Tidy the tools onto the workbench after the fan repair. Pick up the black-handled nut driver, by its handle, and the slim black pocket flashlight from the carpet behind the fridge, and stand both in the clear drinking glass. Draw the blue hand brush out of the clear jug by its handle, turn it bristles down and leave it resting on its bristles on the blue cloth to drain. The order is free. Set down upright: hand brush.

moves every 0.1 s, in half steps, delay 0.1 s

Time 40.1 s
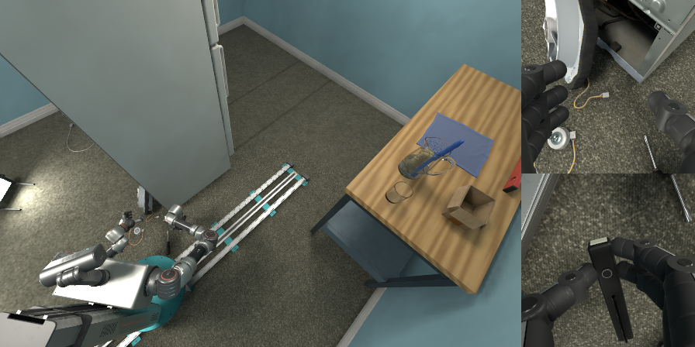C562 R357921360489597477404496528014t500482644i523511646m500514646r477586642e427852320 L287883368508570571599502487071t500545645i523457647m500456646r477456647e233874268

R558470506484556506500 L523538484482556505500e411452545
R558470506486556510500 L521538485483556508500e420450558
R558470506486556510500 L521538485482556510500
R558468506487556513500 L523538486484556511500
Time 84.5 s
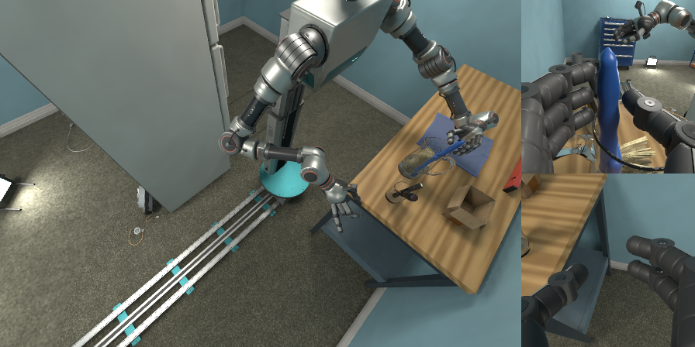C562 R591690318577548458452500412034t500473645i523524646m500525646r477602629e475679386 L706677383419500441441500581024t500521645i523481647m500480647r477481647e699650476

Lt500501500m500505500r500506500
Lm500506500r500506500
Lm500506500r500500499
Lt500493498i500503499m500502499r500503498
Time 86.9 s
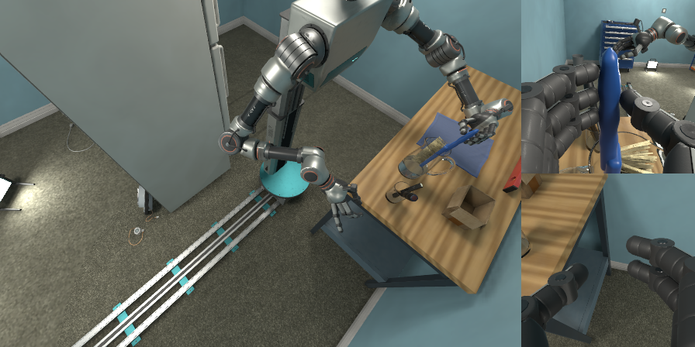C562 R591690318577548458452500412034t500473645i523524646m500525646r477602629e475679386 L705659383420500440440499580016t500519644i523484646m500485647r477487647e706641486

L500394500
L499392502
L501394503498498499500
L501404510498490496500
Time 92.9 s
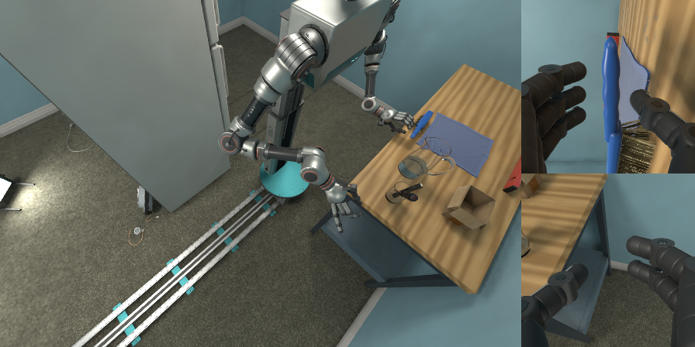C562 R591690318577548458452500412034t500473645i523524646m500525646r477602629e475679386 L700722445574506433498600506040t500530645i523472647m500472647r477472646e660673553

L510464507529504540500e540438538
L511462505531504544500e555432526
L510464507532504547500e568424513
L511466505532504547500e579418499
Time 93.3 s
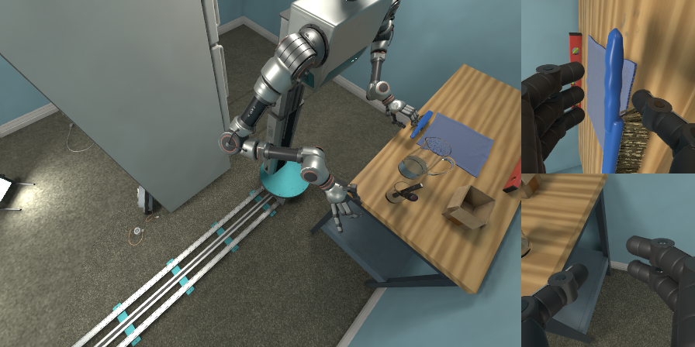C562 R591690318577548458452500412034t500473645i523524646m500525646r477602629e475679386 L701715447565540436470592526042t500531645i523471647m500471647r477471646e668660561

L518470502533504545500
L523478498533504545500
L529486492535504546500
L534492488535504546500
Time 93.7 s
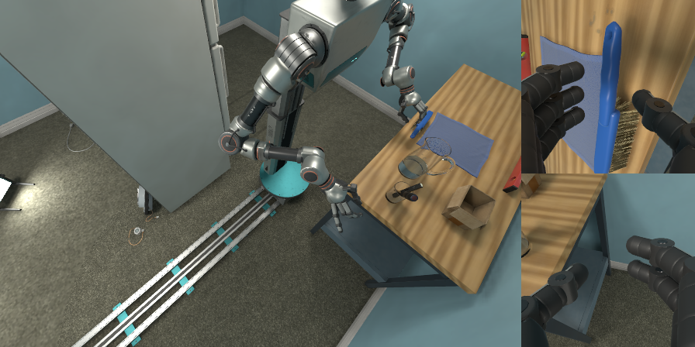C562 R591690318577548458452500413034t500473645i523524646m500525646r477602629e475680386 L704709447543573447444568547042t500531645i523471647m500471647r477471646e685643559

L536494485533504548500
L537494483533504548500
L534496484533504545500
L530496483531504541500
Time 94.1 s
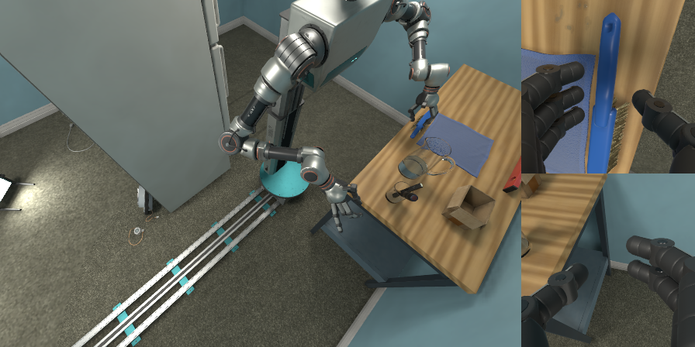C562 R591690318577548458452500413034t500473645i523524646m500525646r477602629e475680386 L712708445513594467428532562042t500531645i523471647m500471647r477471646e695638548

L521496485522502533500
L514496490515502521500
L507498497510500511500
hold
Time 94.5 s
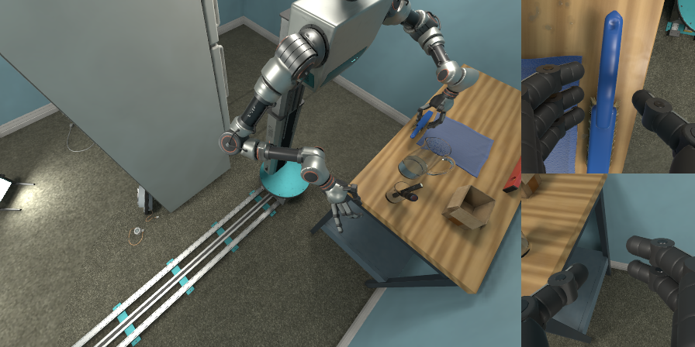C562 R591690318577548458452500413034t500473645i523524646m500525646r477602629e475680386 L716707442489598484426503567042t500531645i523471647m500471647r477471646e700642534

hold
L499502502500500500500
L500506500t500498500i500502500m500502500r500502500
L504526500500504500500t500496499m500502499r500501500
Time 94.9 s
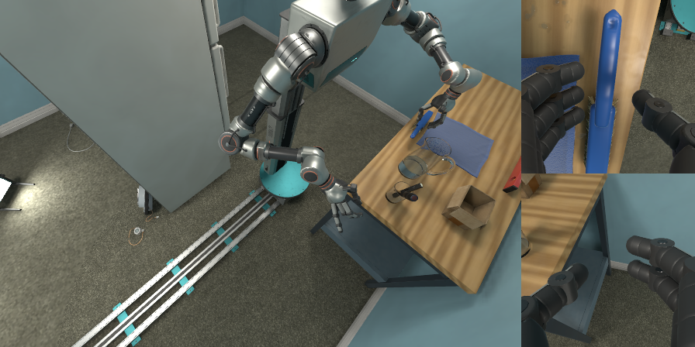C562 R591690318577548458452500412034t500473645i523524646m500525646r477602629e475679386 L716707442487598485426500567042t500531645i523471647m500471647r477471646e701643533

L506548502499506502500t500498500m500502500r500501500
L506554502499504502500m500501500
L506548502500502500500
L504542500
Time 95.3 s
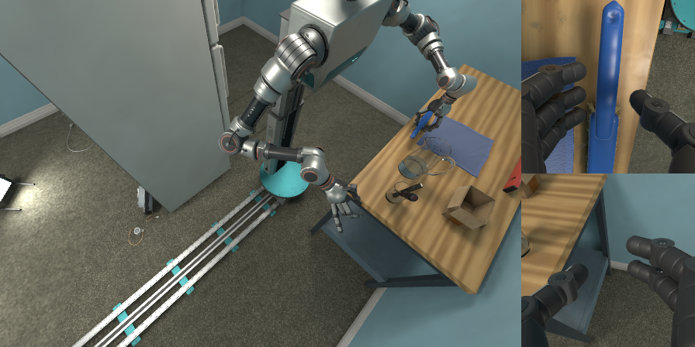C562 R591690318577548458452500412034t500473645i523524646m500525646r477602629e475679386 L717715443486598485428500569038t500529645i523473647m500473647r477472646e700646532

L500536500
L498520499
L500506500
hold
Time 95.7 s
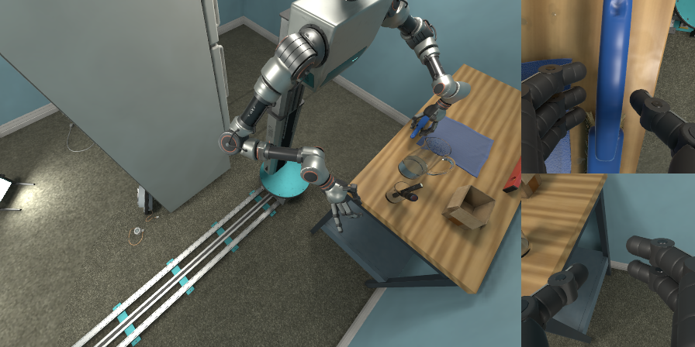C562 R591690318577548458452500412034t500473645i523524646m500525646r477602629e475679386 L718723443486598486428500569038t500529645i523473647m500473647r477472646e699649530

Lt500497500i500503500m500503500r500502500
Lt500494500i500505500m500505500r500504500
Li500505500m500505500r500504500
Lt500494500i500505500m500505500r500504500
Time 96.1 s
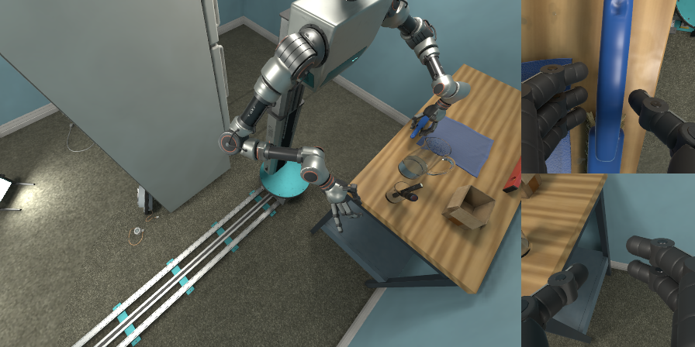C562 R591690318577548458452500412034t500473645i523524646m500525646r477602629e475679386 L718723443486598486428500569034t500527645i523475647m500475647r477474646e698649530

Lt500494500i500505500m500505500r500504500
Lt500494500i500505500m500505500r500504500
Lt500494500i500505500m500505500r500504500
Lt500494500i500505500m500505500r500504500
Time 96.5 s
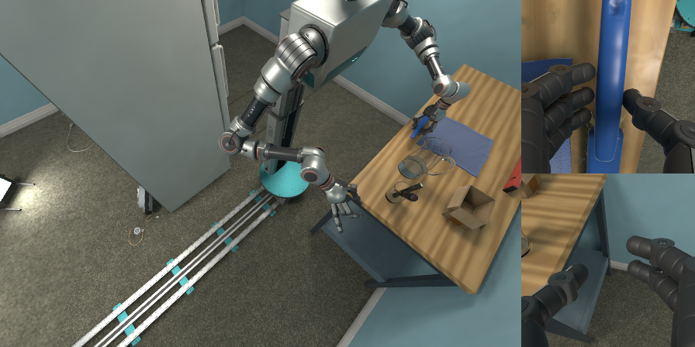C562 R591690318577548458452500412034t500473645i523524646m500525646r477602629e475679386 L718723443486598486428500569022t500520645i523481647m500481647r477479646e698649530

Lt500500499i500500499m500501500r500504501
Lt500500499i500500499r500504500
Lr500505500
Lt500494498i500502500m500503499r500502499
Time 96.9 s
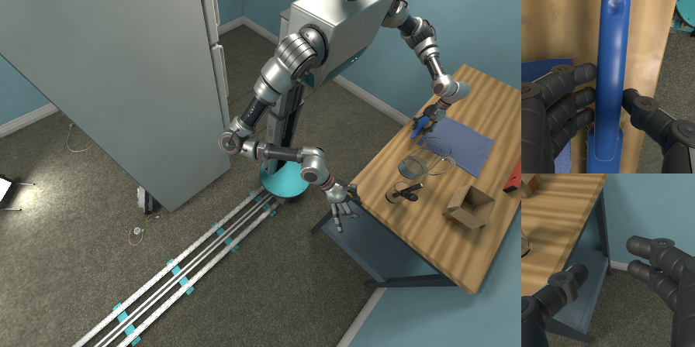C562 R591690318577548458452500412034t500473645i523524646m500525646r477602629e475679386 L718723443486598486428500569020t500520645i523482646m500482647r477483647e698649530

Lt500485495i500506499m500508498r500506498
Lt500478491i500511497m500512496r500510496
Lt500476489i500512496m500513495r500512495
Li500512495m500514495r500513495
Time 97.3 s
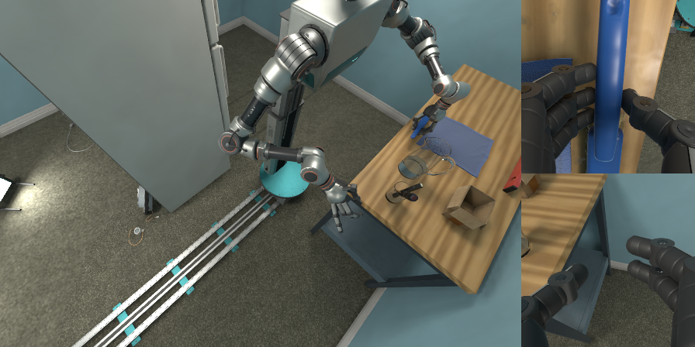C562 R591690318577548458452500412034t500473645i523524646m500525646r477602629e475679386 L718723443486598486428500569017t500518645i523483646m500483647r477483647e698649530

hold
hold
L500494500i500512496
L500488500
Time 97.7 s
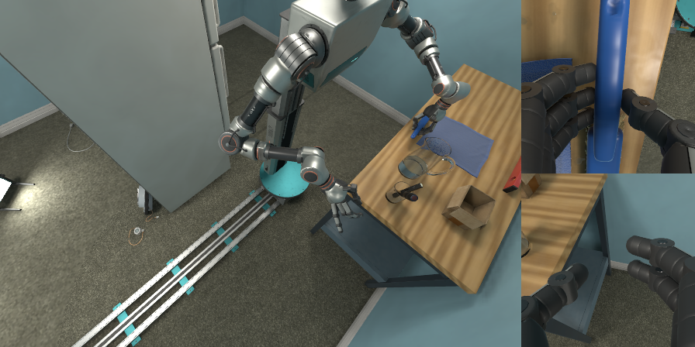C562 R591690318577548458452500412034t500473645i523524646m500525646r477602629e475679386 L718723443486598486428500569016t500517645i523483646m500483647r477484646e698649530

L500480500
L500472500
L500466500
L500462500
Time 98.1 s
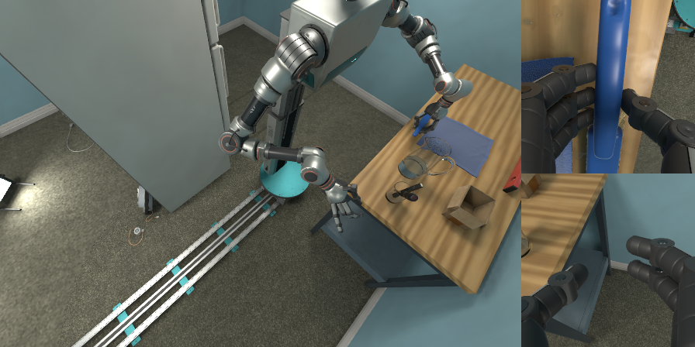C562 R591690318577548458452500412034t500473645i523524646m500525646r477602629e475679386 L718719443486598485428500569016t500517645i523483646m500483647r477484647e699647531

L500464500
L500470500
L500480500
L500488500
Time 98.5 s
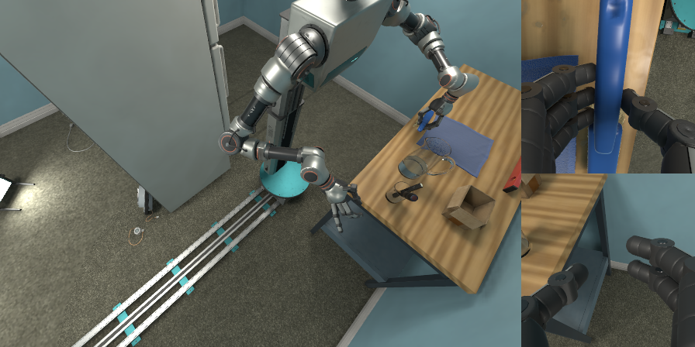C562 R591690318577548458452500412034t500473645i523524646m500525646r477602629e475679386 L718712443486598485428500569016t500517645i523483646m500483647r477484647e700644532

L500492500
hold
L500498500501502498500
hold
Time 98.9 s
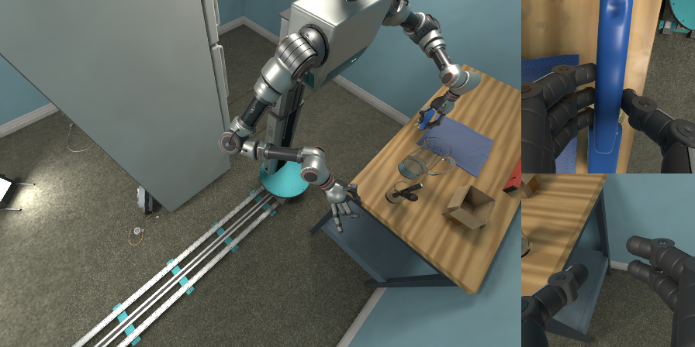C562 R591690318577548458452500412034t500473645i523524646m500525646r477602629e475679386 L718710443485598485428500569016t500517645i523483646m500483647r477484647e700644533

L500500500501500498500
hold
L501498498
L508496495
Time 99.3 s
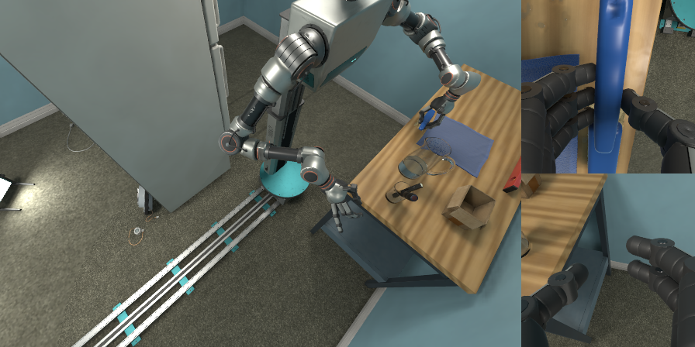C562 R591690318577548458452500412034t500473645i523524646m500525646r477602629e475679386 L718710443486598485428500570016t500517645i523483646m500483647r477484647e700644533

L522496492
L538496486501498498500
L555494478
L573490471500498496500
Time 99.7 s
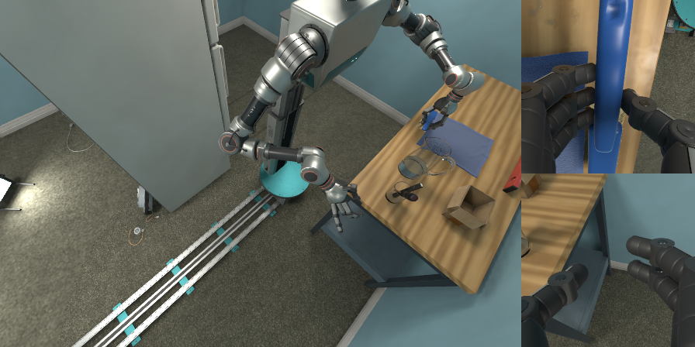C562 R591690318577548458452500412034t500473645i523524646m500525646r477602629e475679386 L723710441486598485428500569016t500517645i523483646m500483647r477484647e701645530

L589490465
L599488461499498497500
L601488458498498496500
L600488460499498494500
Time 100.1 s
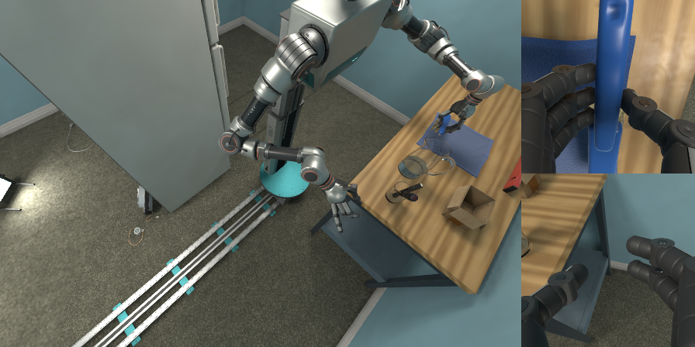C562 R591690318577548458452500413034t500473645i523524646m500525646r477602629e475680386 L741708434487598484427501568016t500517645i523483646m500483647r477483647e704646516

L592488464
L582490469502498494500
L563492476502498494500
L545492482500498496500
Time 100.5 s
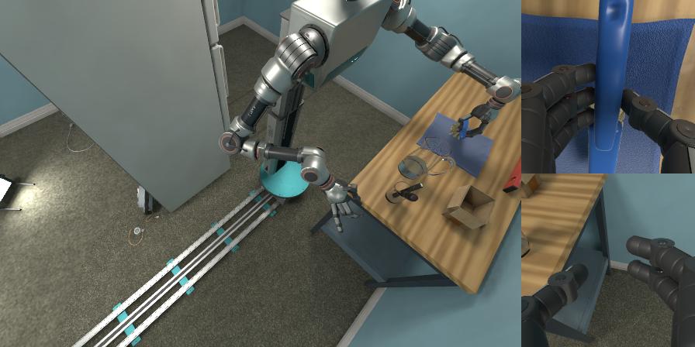C562 R591690318577548458452500413034t500473645i523524646m500525646r477602629e475680386 L761706426488598483426503567016t500517645i523483646m500483647r477483647e706643495

L526494489
L512496496
L504498500
hold
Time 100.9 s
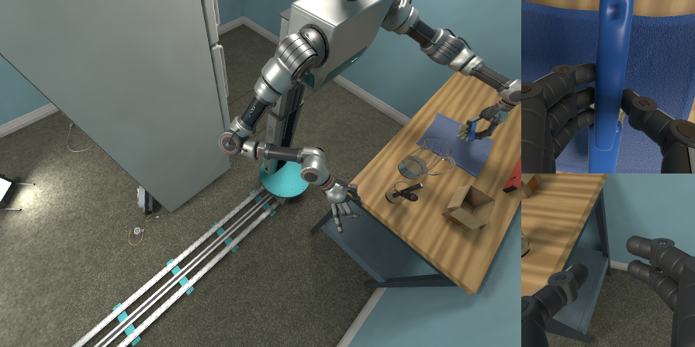C562 R591690318577548458452500413034t500473645i523524646m500525646r477602629e475679386 L768705423489598482426504567016t500517645i523483646m500483647r477483647e706640485

hold
hold
L504508505499498497500
L509518508498498496500
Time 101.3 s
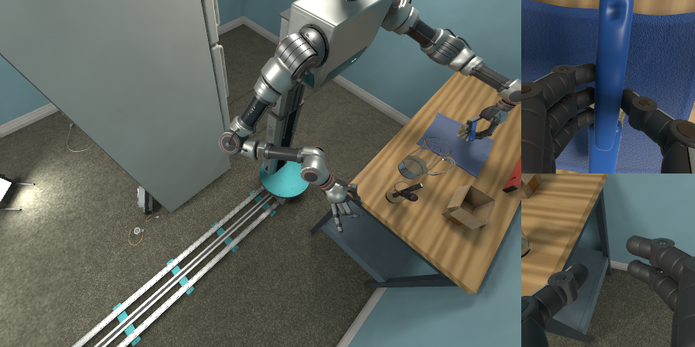C562 R591690318577548458452500412034t500473645i523524646m500525646r477602629e475679386 L768705423490598482426504567016t500517645i523483646m500483647r477483647e707640485

L506522506
L500524500502500497500
L496526495506500494500
L492526490508500491500
